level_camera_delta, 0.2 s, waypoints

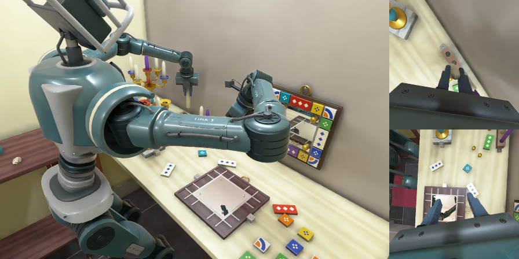R 122 466 761, -36 90 23, 54 0 84, 61. L -29 542 1228, 3 95 31, 100 -1 -9, 18. Base. Camera 707, 1 53 85, 100 -1 0

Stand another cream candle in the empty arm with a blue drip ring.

R500500500 L475448482499480501494
